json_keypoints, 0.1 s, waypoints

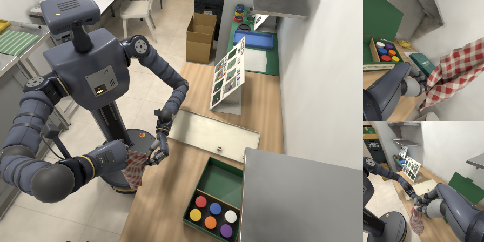R 520 -152 460, -53 21 -82, 31 95 4, 0, tips 15 41 125, 25 49 125, 6 48 126, -10 43 56, -22 42 51. L 498 -60 204, 0 -96 -26, -100 0 0, 0, tips 14 -41 125, 23 -51 125, 7 -51 126, -10 -43 56, -22 -41 51. Base. Camera 874 -206 1002, -44 40 -81, 67 74 0
{"right": {"points": [583.9, -176.8, 558.3, 516.8, -161.3, 459.5, 523.0, -142.3, 460.3], "thumb": [15.4, 41.3, 124.7], "index": [25.4, 49.1, 125.4], "middle": [6.3, 48.2, 126.0], "ring": [-10.1, 43.4, 55.8], "little": [-21.9, 42.0, 50.8]}, "left": {"points": [497.6, 55.7, 235.2, 487.8, -60.1, 203.6, 507.8, -60.1, 203.6], "thumb": [14.1, -41.2, 125.2], "index": [23.0, -51.3, 125.4], "middle": [6.9, -50.7, 126.2], "ring": [-9.7, -43.1, 55.7], "little": [-21.7, -41.4, 51.0]}, "base": [0.0, 0.0, 0.000]}

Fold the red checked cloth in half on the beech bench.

{"right": {"points": [567.9, -210.7, 538.7, 500.4, -195.4, 440.1, 506.7, -175.9, 440.9], "thumb": [17.3, 63.9, 115.1], "index": [20.5, 37.8, 120.6], "middle": [4.7, 36.3, 119.1], "ring": [-10.0, 43.0, 55.8], "little": [-21.4, 41.8, 51.0]}, "left": {"points": [459.6, 56.0, 244.3, 449.4, -59.9, 213.2, 469.4, -59.9, 213.1], "thumb": [17.8, -66.4, 114.7], "index": [20.7, -41.3, 121.2], "middle": [4.6, -38.3, 119.5], "ring": [-9.8, -43.3, 55.5], "little": [-21.4, -41.4, 51.0]}, "base": [0.1, 0.0, 0.000]}
